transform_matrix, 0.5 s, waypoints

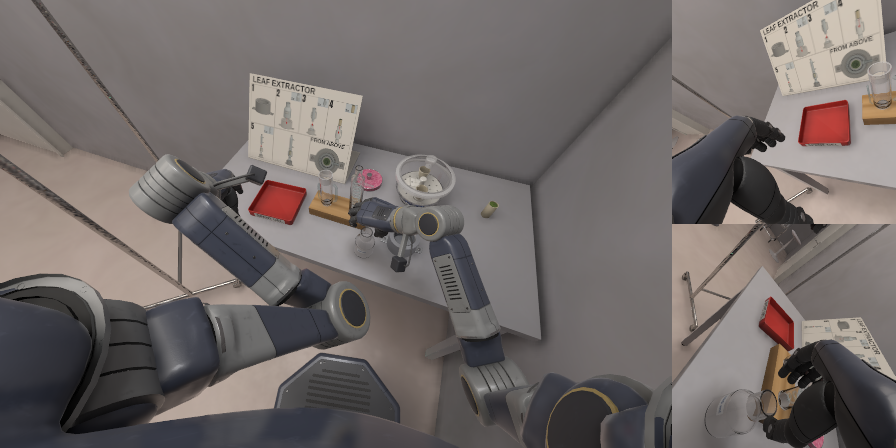R 487 -20 130, 31 8 -95, 32 93 19, 50, tips 15 14 124, 21 79 126, 4 79 125, -12 80 122, -27 82 109. L 415 273 261, 7 -4 -100, -91 -40 -4, 94, tips 15 8 124, 21 -100 125, 4 -102 125, -12 -102 122, -28 -101 104. Base. Camera 104 10 705, 56 8 -83, 14 -99 0
right matrix: -0.895 0.317 0.314 0.487 0.358 0.930 0.081 -0.020 -0.266 0.185 -0.946 0.130; gripper: 0.050; thumb: 0.015 0.014 0.124; index: 0.021 0.079 0.126; middle: 0.004 0.079 0.125; ring: -0.012 0.080 0.122; little: -0.027 0.082 0.109
left matrix: 0.399 -0.915 0.065 0.415 -0.915 -0.402 -0.042 0.273 0.065 -0.043 -0.997 0.261; gripper: 0.094; thumb: 0.015 0.008 0.124; index: 0.021 -0.100 0.125; middle: 0.004 -0.102 0.125; ring: -0.012 -0.102 0.122; little: -0.028 -0.101 0.104
base: 0.000 0.000 0.000

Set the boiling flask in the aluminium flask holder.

right matrix: -0.894 0.318 0.314 0.488 0.359 0.930 0.082 -0.020 -0.266 0.186 -0.946 0.099; gripper: 0.033; thumb: 0.015 0.022 0.124; index: 0.021 0.067 0.126; middle: 0.004 0.070 0.125; ring: -0.012 0.071 0.122; little: -0.027 0.075 0.109
left matrix: 0.102 -0.985 0.141 0.487 -0.994 -0.107 -0.028 0.223 0.043 -0.137 -0.990 0.240; gripper: 0.064; thumb: 0.015 -0.009 0.124; index: 0.021 -0.088 0.125; middle: 0.004 -0.089 0.125; ring: -0.012 -0.086 0.122; little: -0.027 -0.089 0.109
